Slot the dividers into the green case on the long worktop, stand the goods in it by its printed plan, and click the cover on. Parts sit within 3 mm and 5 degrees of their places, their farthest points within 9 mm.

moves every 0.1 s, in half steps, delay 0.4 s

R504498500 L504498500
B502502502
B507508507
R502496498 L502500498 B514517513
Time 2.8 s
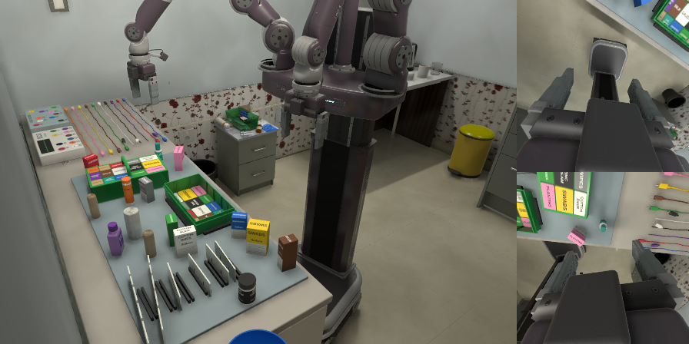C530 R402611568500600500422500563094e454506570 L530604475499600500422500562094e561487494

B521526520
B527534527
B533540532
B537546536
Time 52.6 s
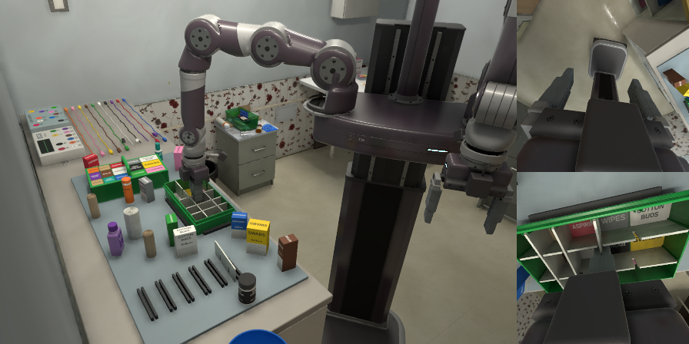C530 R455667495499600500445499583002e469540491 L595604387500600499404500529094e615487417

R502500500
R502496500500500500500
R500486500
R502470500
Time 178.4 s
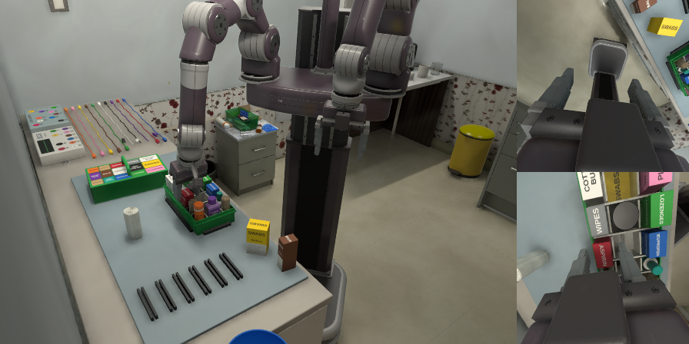C530 R449654484484596523583501556049e470532488 L551604455500600499404500528094e573488487

R477476478486484477500
R477486478483484479500
R476494476483482481500
R470496472485478485500
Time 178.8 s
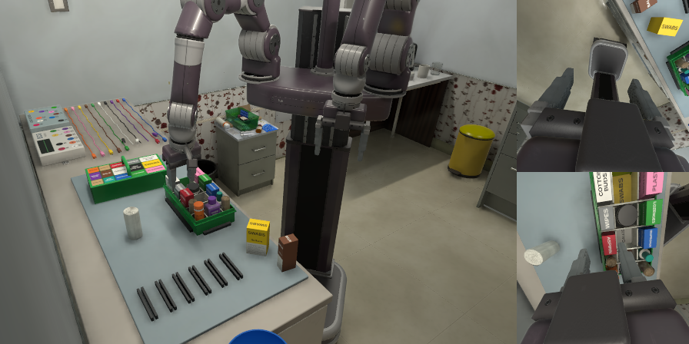C530 R446641481489598519580497561049e468521491 L552604455500600499404500528094e573488487

R449502460486462493500
R426510447490444501500
R408518437492436505500
R406518435494438506500
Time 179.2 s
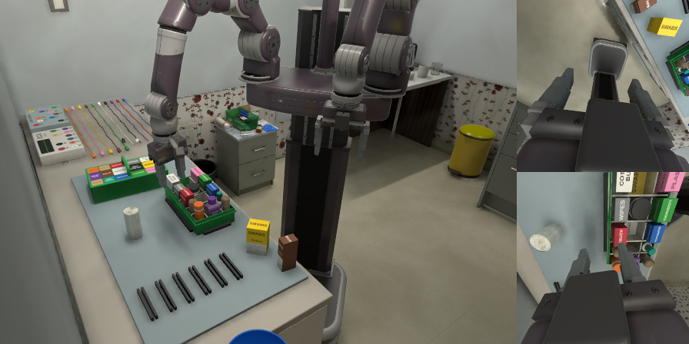C530 R440639476502600507571494570049e461517494 L551604455500600499404500528094e573488487

R425514449496454504500
R450508468498472502500
R477502486500486502500
hold
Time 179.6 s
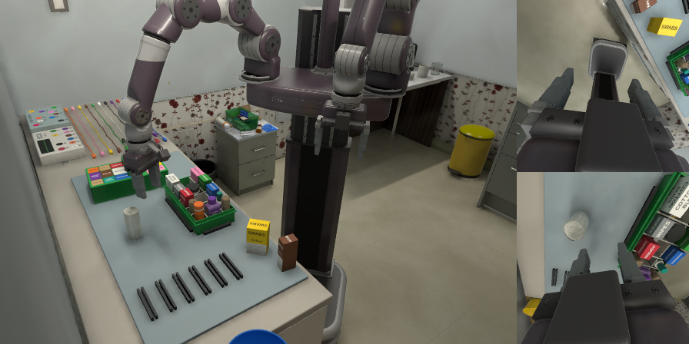C530 R424641465501600501539499592049e454525493 L551604455500600499404500528094e573488487

hold
R504498500
hold
hold
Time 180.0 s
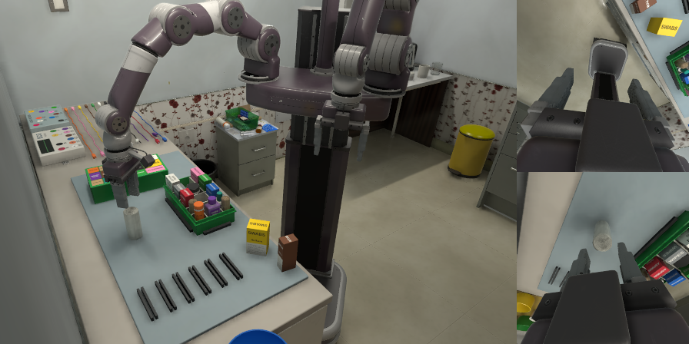C530 R414643459501600500522500598049e449534491 L551604455500600499404500528094e573488487

R502512502
R500526502
R502546502
R502558500
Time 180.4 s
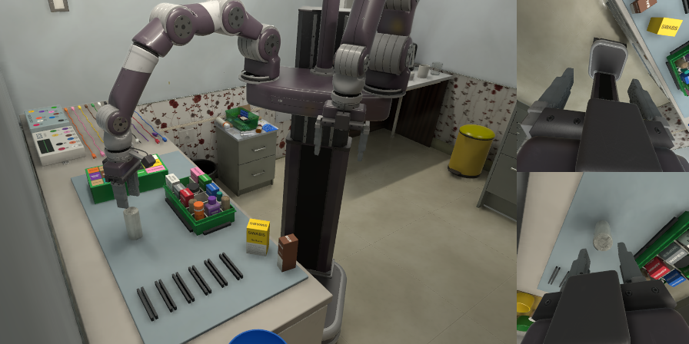C530 R415643459500600500522500598049e449534491 L551604455500600499404500528094e573488487

R502554502
R502534502
R502514502
hold
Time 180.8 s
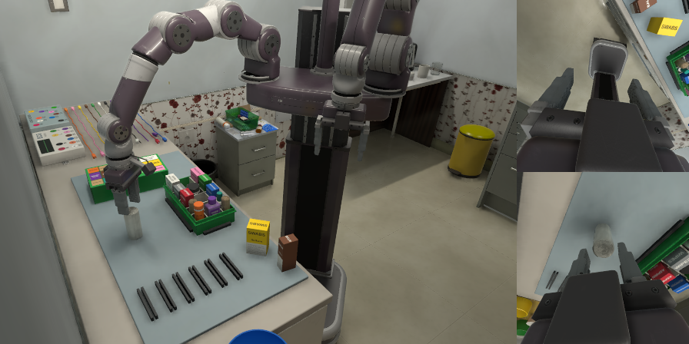C530 R415651459500600500522500598049e448539490 L551604455500600499404500528094e573488487

hold
hold
R502498500500500500486
hold
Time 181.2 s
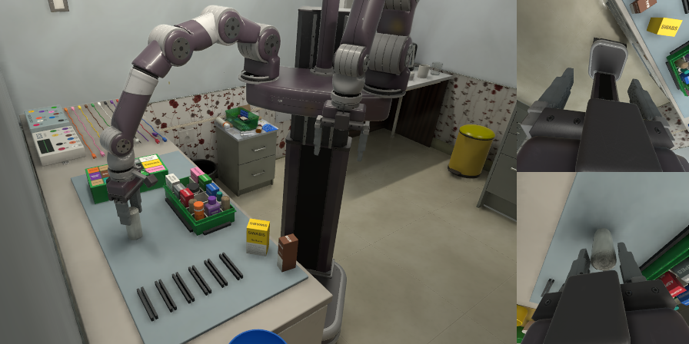C530 R414657459500600500522500598049e447546489 L551604455500600499404500528094e573488487

hold
hold
hold
hold
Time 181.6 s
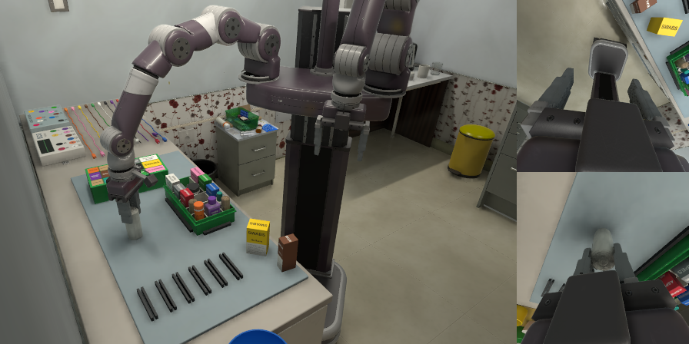C530 R414657459500600500522500598035e447546489 L551604455500600499404500528094e573488487

hold
R502494502
R502488502
R502474502
R506458502
R513430509500498500500
R525408518500492500500
R546408533500480500500
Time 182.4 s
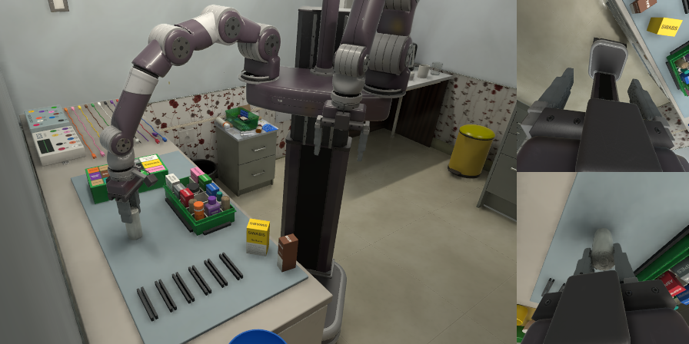C530 R414657459500600500522500598035e447545489 L551604455500600499404500528094e573488487

R569426549500468500500
R586450562500454498500
R595468569502444498500
R601478573502440498500
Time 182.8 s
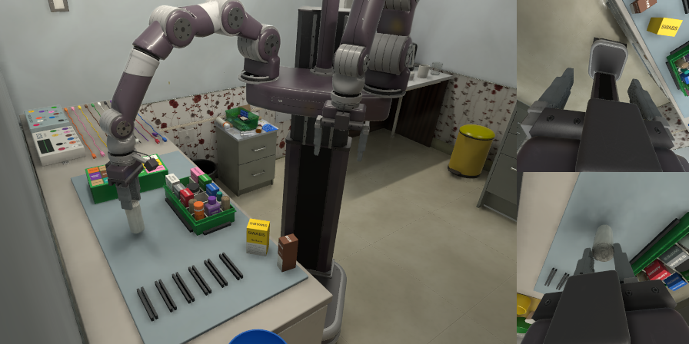C530 R416644460500600500520500598035e450532491 L551604455500600499404500528094e573488487

R603482573502438500500e541446521 Le500500502
R599486573502444500500
R591492568502452498500
R569502551500468498500
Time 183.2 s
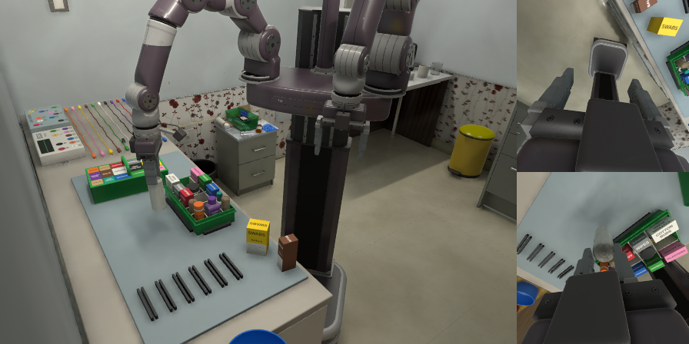C530 R432632471500600499490501599035e458515497 L551604455500600499404500528094e573488487

R544508531500482498500
R521508515
hold
hold
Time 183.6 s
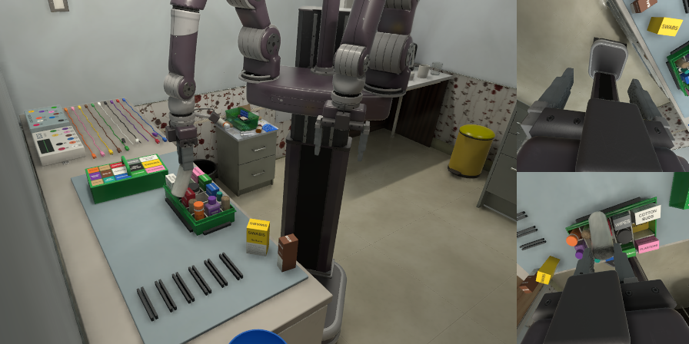C530 R452630485499600500452500588035e467505501 L551604455500600500404500528094e573488487

R502498502500498500500
hold
R502498502500500500500
R502498502
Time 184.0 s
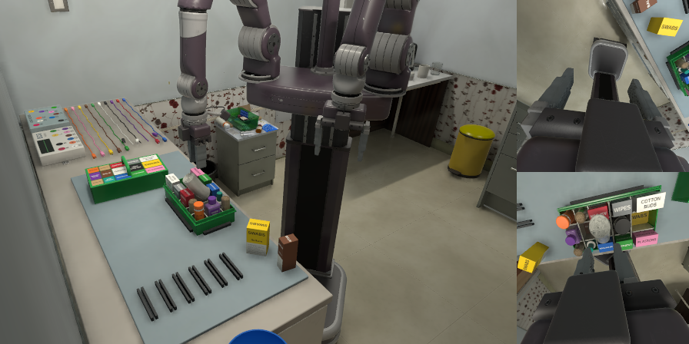C530 R458631489500600500445500584035e469505501 L551604455500600499404500528094e573488487

R502500502
R500508502502500502500
R500518500
R502524500500500502500
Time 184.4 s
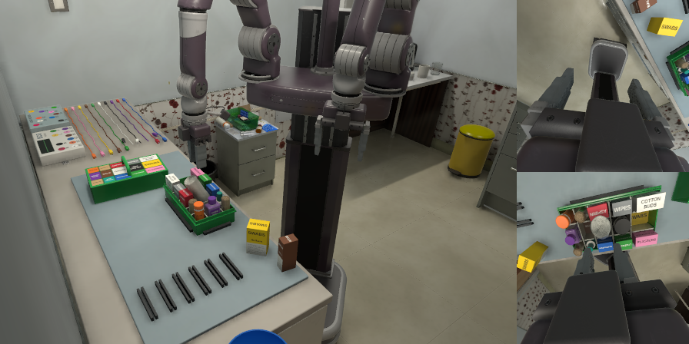C530 R458631489500600500445500583035e468505501 L551604455500600499404500528094e573488487

R502524502
R502522502
R502518502
R502510502
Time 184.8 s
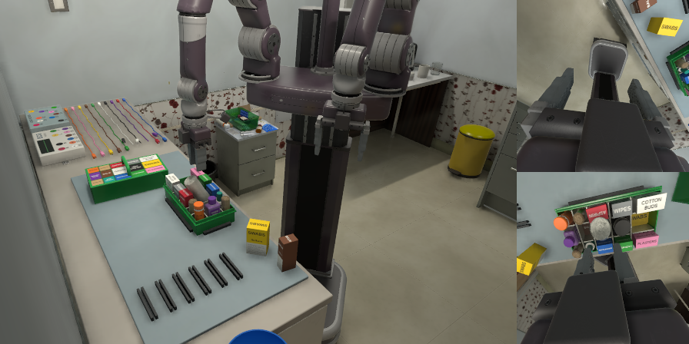C530 R458634489499600501445499584035e468507500 L551604455500600499404500528094e573488487

hold
R500498500
hold
hold
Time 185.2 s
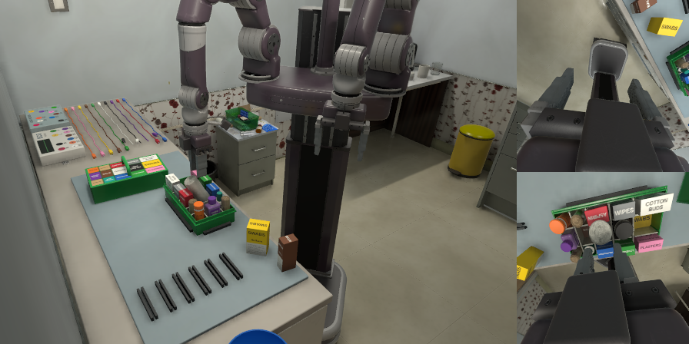C530 R458639489499600500445499583035e467512499 L551604455500600499404500528094e573488487

hold
R502510502
R502522502
R502536502
R502540502
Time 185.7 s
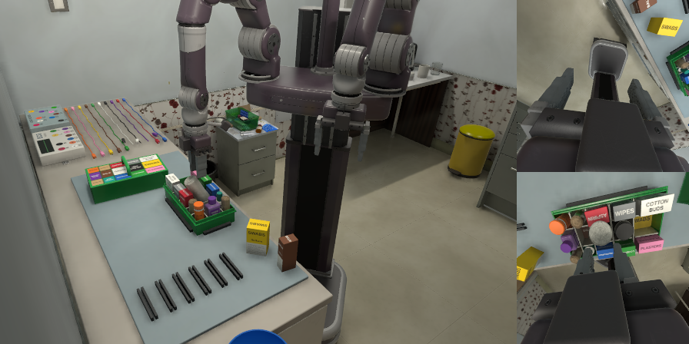C530 R458639489499600500445499583035e467512499 L551604455500600499404500528094e573488487

R502534502
R502522502500500502500
R502510502
hold
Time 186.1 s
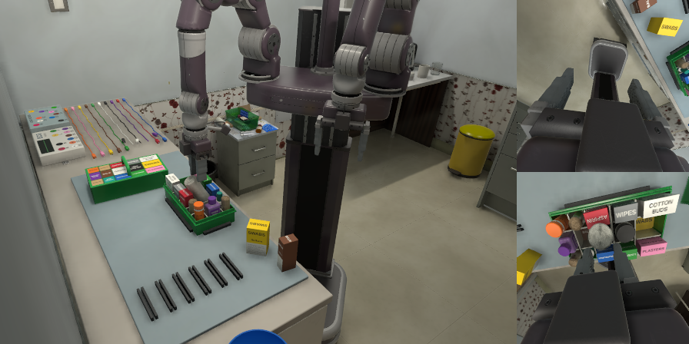C530 R458643489499600500445499584035e466517498 L551604455500600499404500528094e573488487

R502498500
hold
hold
hold
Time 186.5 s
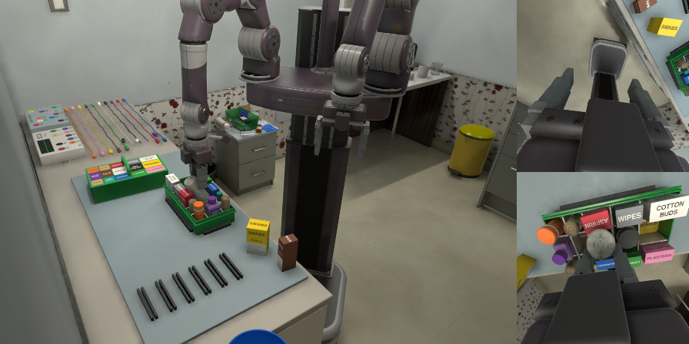C530 R458649489499600501445499583035e467522499 L551604455500600499404500528094e573488487

R502498502500500500514 L517498493
L537498485
R502496502 L564498466
R502490500 L590500452
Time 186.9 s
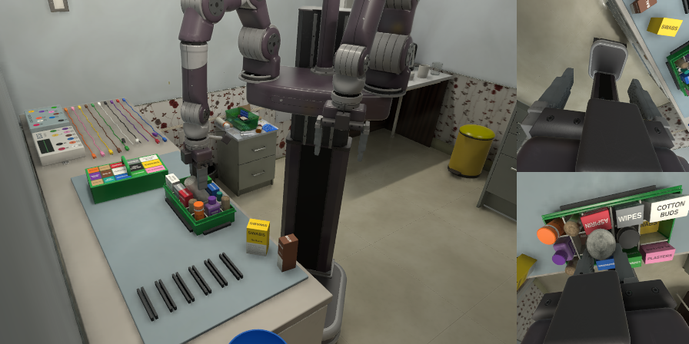C530 R458649489499600500445499583035e467522499 L551604455500600499404500528094e573488487

R509478493500496500500 L604500443
R521470483500492500500 L610500441
R549470459500478500500e535472462 L608498443e529506482
R575476435500462500500 L602498449
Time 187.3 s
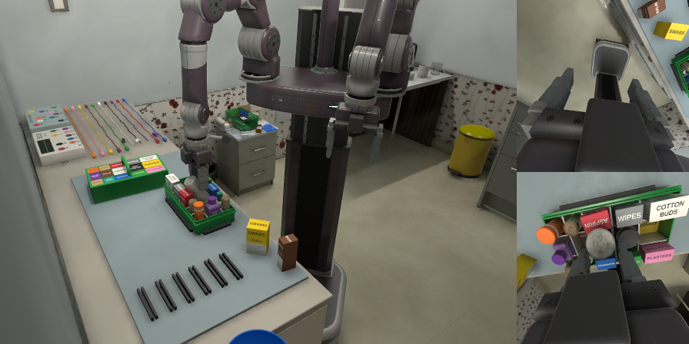C530 R458649489499600501445499583049e467522498 L560604449499600500404499528094e577488485

R592488420500448498500 L579500459
R598496417500440498500 L554500472500500498500
R598502415500434498500 L527498488
R600502415500430498500 L510498499
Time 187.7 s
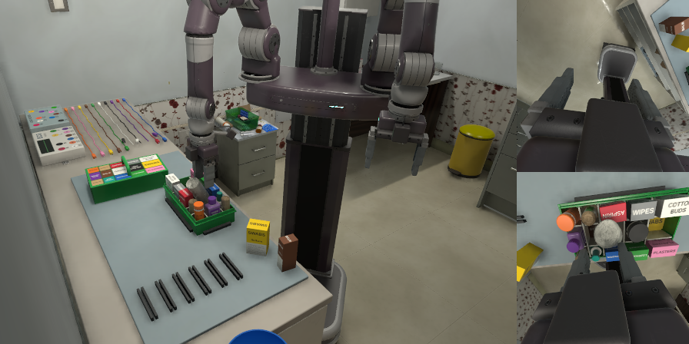C530 R464643483498600501436499577049e471517495 L582604437499600499404499528094e587490479

R600502417500428496500
R600502415498426496500
R598502413498430496500
R598500413498434498500
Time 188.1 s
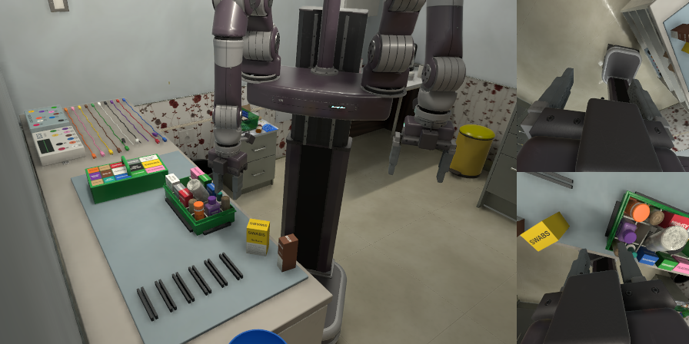C530 R483642464498600501410498543049e487516482 L592604432500600500404500528094e592492475

R596500414498440498500
R590500420498448498500
R568500439500464498500
R545500459500478498500
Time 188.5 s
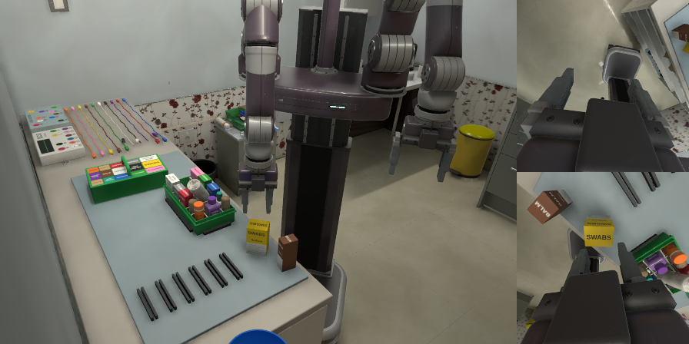C530 R503643446499600501400499493049e502520475 L592604432500600500404500528094e592492475

R521500479498490498500
hold
hold
hold
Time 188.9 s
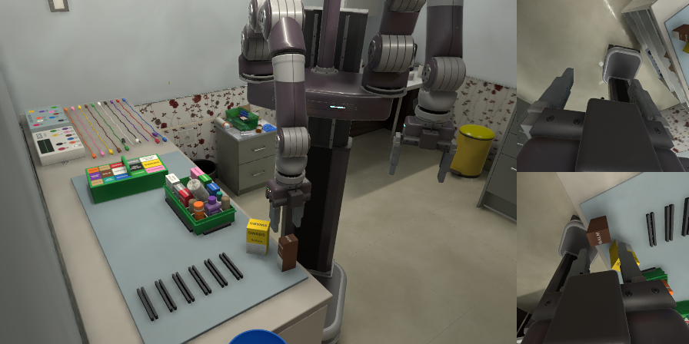C530 R520643431499600501408499462049e514527471 L592604432500600500404500528094e592492475

hold
R500498502
R498498502 L498496504
hold
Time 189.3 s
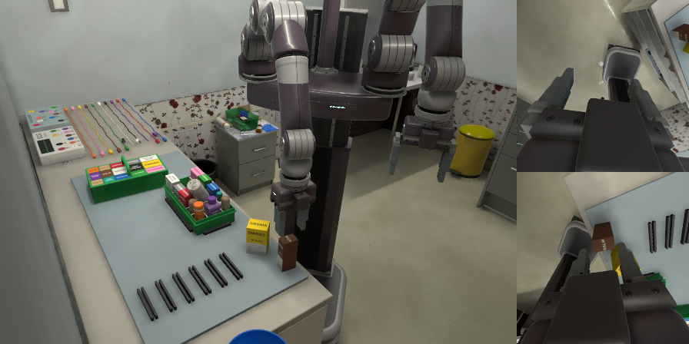C530 R521643429500600500409500459049e515529470 L592604432500600500404500528094e592492475

hold
L498498504
hold
hold
R498520504500498500500
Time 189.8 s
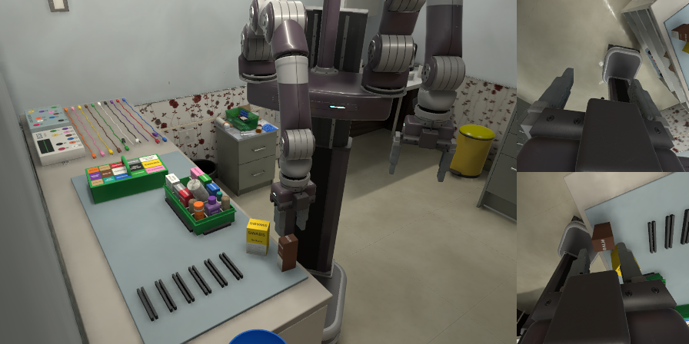C530 R521643429500600500409500459049e515529470 L592604432500600500404500528094e592491475

R496542504
R496550504
R498542502
R500524502
hold
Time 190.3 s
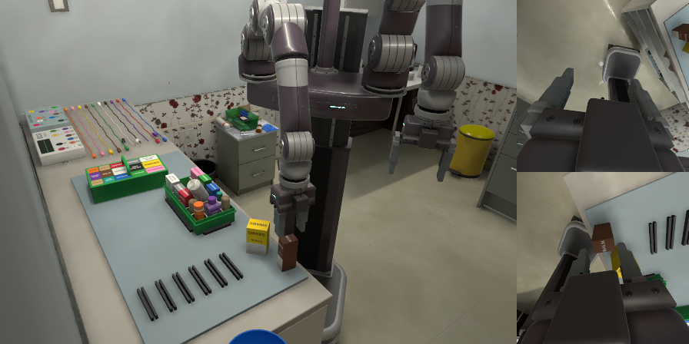C530 R521646430500600501409500459049e515530470 L592604432500600500404500528094e592491476

hold
hold
R498498502498500500497
R498498502498500500496
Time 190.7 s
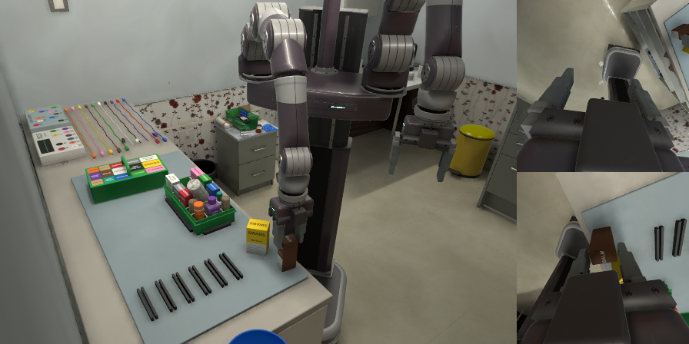C530 R521654430500600501409500459049e515538468 L592604432500600500404500528094e592491476

hold
R500498502500500500497
hold
R498498502500500500497
R498498504
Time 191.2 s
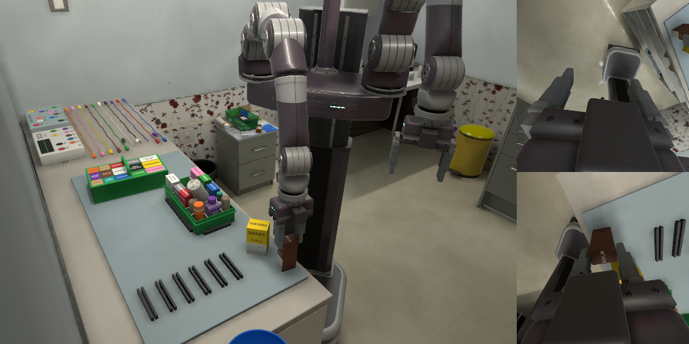C530 R521654430500600500409500459045e515537468 L592604432500600500404500528094e592491476

hold
hold
hold
hold
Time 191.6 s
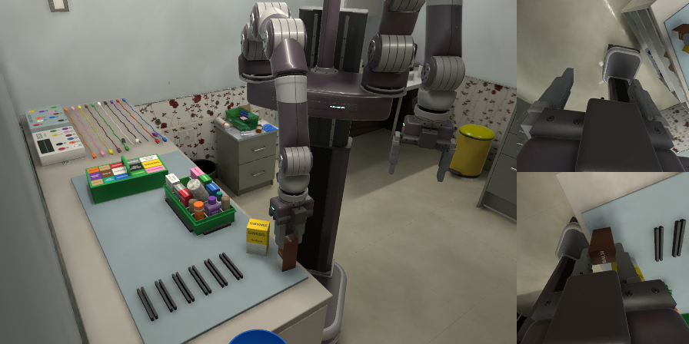C530 R521654430500600500409500459041e515537468 L592604432500600500404500528094e592491476

R500494502
R500488502
R500474502
R498458502
R496426504e497478508 Le501494490
R491402509
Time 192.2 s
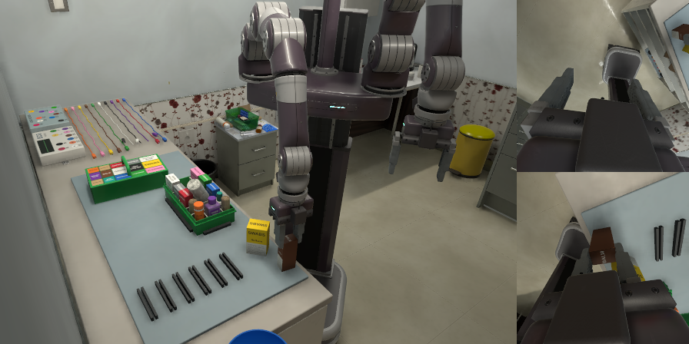C530 R521653430500600500409500459040e515537468 L592604432500600500404500528094e592491476

R474396524500498498500
R453410543500496500500
R430436561502496500500
R415462574502494500500
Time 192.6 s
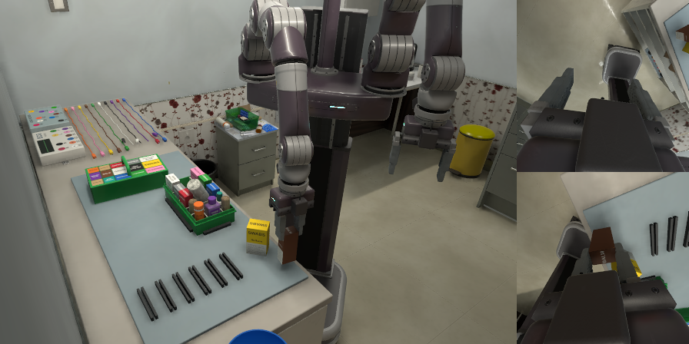C530 R520645430500600500409500459040e515531471 L592604432500600500404500528094e592491475

R406482584502492500500
R402490585502492500500
R402494587502492500500
R402494587502492502500
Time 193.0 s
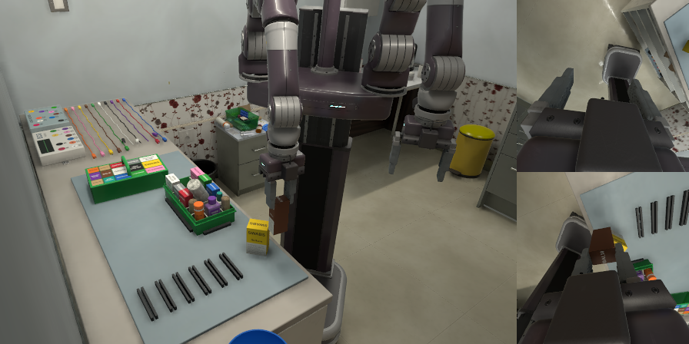C530 R512627437500600499410500457040e509513480 L592604432500600500404500528094e592491474

R402494587502492502500
R404496586502492502500
R406498584502492502500
R412502580502494502500
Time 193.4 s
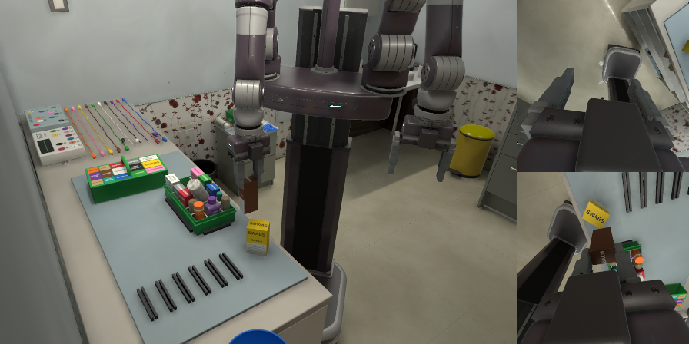C530 R493624454501600500412501452040e497505488 L592604432500600500404500528094e592491474

R434508560500496502500
R459514539
R481510519502498502500
R493504508
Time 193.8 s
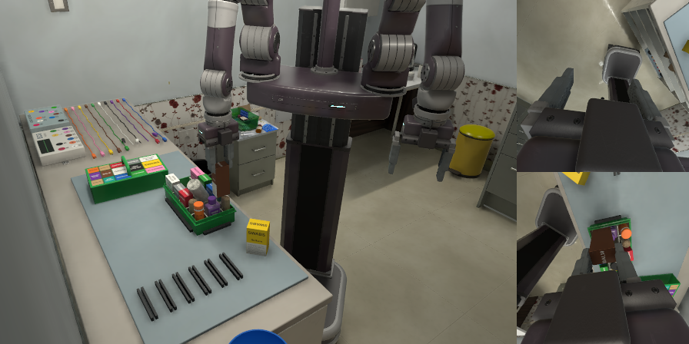C530 R474623471501600500415500447040e484501497 L592604432500600500404500528094e592491474

hold
hold
hold
R500514502
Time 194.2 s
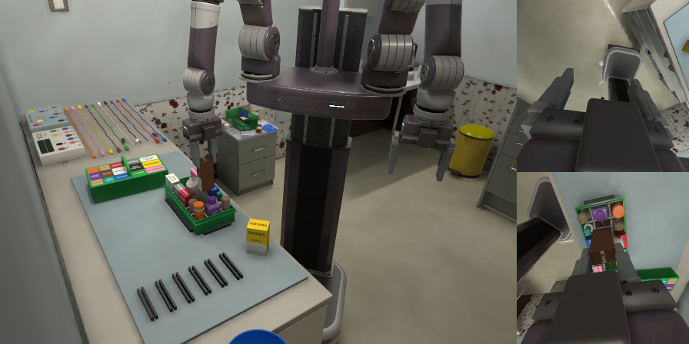C530 R464625480500600500417500445040e477502500 L591604432500600500404500528094e592491474

R500532500
R500552502
R500558502
R502550502
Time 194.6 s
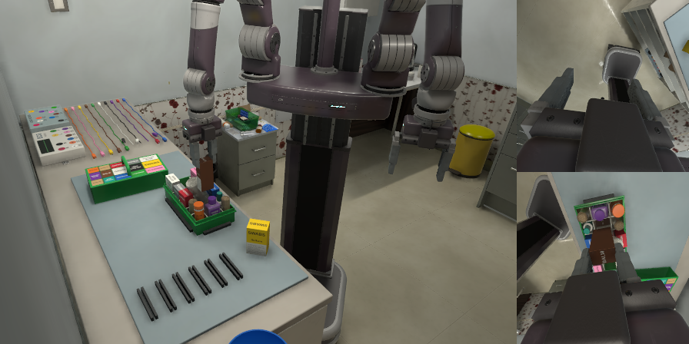C530 R464625480500600500417500445040e477502500 L592604432500600500404500528094e592491474

R502536504
R502528502
R502530502
R500540502
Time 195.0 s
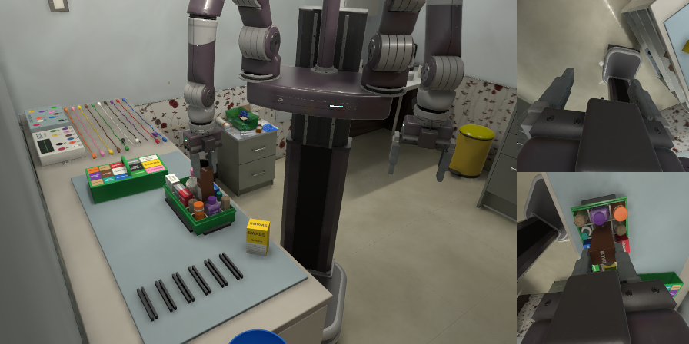C530 R464635480500600501417500444040e474510495 L592604432500600500404500528094e592491474

R500550502
R500544502
R500530502
R500514502
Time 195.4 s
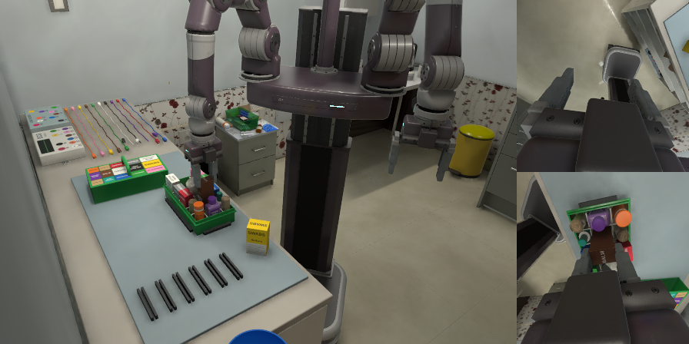C530 R464642480500600500417500445040e472516492 L592604432500600500404500528094e592491474

hold
hold
hold
R502500502500502500523
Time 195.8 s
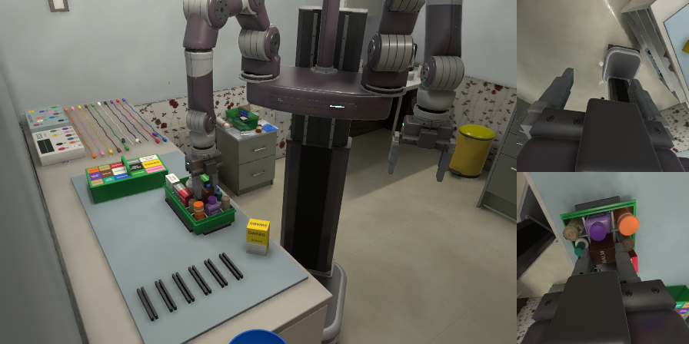C530 R464652480500600501417500444040e470525489 L591604432500600500404500528094e592491474

hold
hold
hold
hold
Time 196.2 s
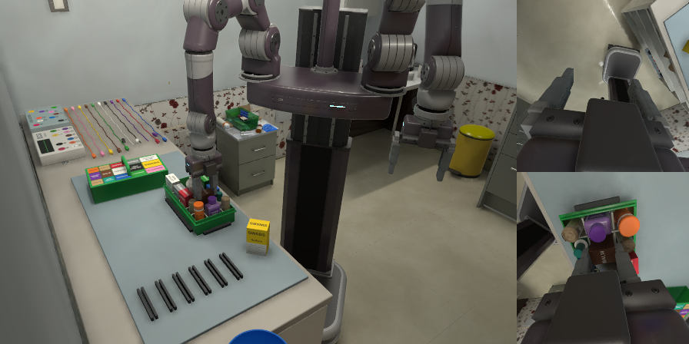C530 R464652480500600500417500445040e470525489 L592604432500600500404500528094e592491474

R500496502
R500490502
R504474498
R510460495500502500500e515466511
R525452480498512500500e535458508
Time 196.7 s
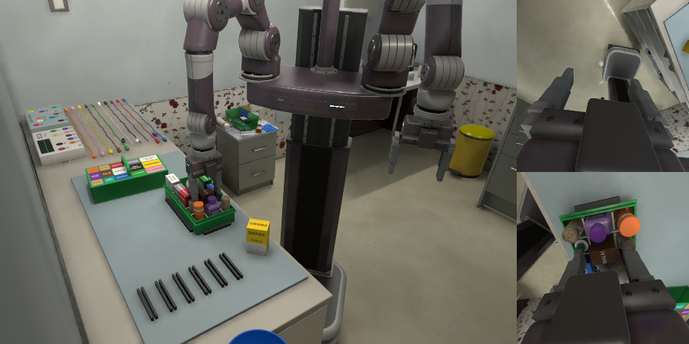C530 R464652480500600500416500445063e470526489 L592604432500600500404500528094e592491474

R545454465500524500500e548464499
R566468444500538500500
R581488427500550500500
R594502418500560498500
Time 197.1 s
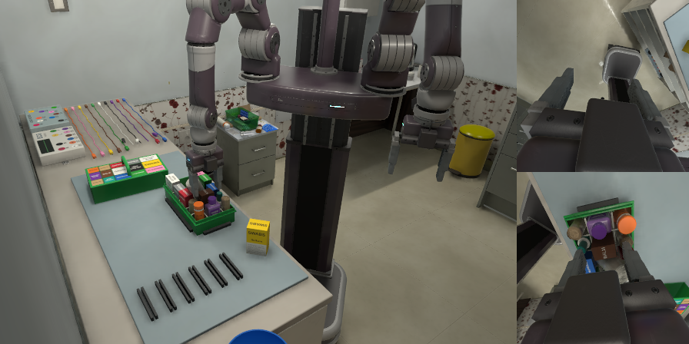C530 R465647479500600500416500446063e472521490 L591604432500600500404500528094e592491474

R598508415498564498500
R598510417498562498500
R592510422498556498500
R572508441498540498500
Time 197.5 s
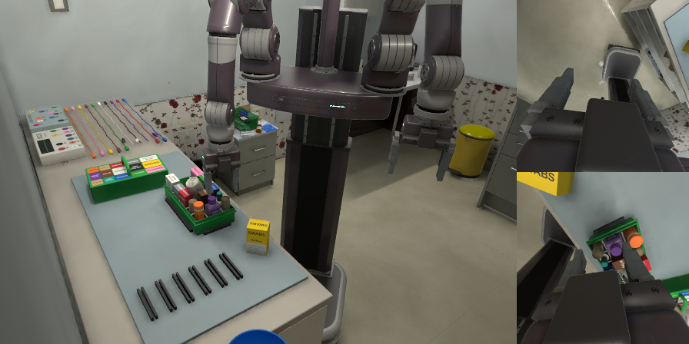C530 R479642466499600500404499473063e484517487 L592604432500600500404500528094e592491474

R549506461498522498500
R523502482498510498500
hold
hold
